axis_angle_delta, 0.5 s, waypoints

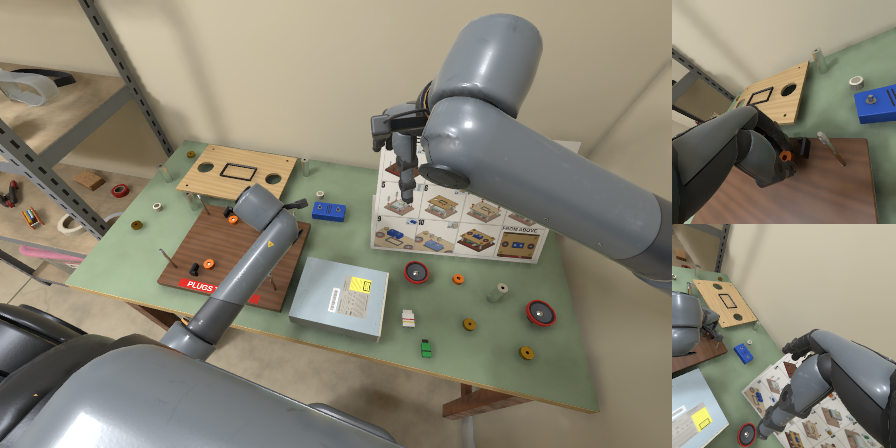R 486 57 1168, 0 -1 -100, 86 51 -1, 96, tips 17 -13 122, 29 106 123, 6 107 125, -18 107 121. L 508 351 864, 2 0 -100, -71 -70 -2, 14, tips 16 -30 123, 25 -59 125, 6 -62 124, -13 -42 57. Base. Camera 120 25 1493, 56 20 -80, 34 -94 0

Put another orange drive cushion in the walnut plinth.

right position: 0.0 0.0 0.0; rotation: 0.97 0.10 0.20 0.7; thumb: 0.0 0.0 0.0; index: 0.0 0.0 0.0; middle: 0.0 0.0 0.0; ring: 0.0 0.0 0.0
left position: 0.0 -0.1 -0.7; rotation: -0.35 0.93 -0.03 0.3; gripper: 0.0; thumb: 0.1 -1.1 -0.3; index: -0.1 0.7 -0.2; middle: 0.0 0.5 -0.2; ring: 0.0 0.0 0.0
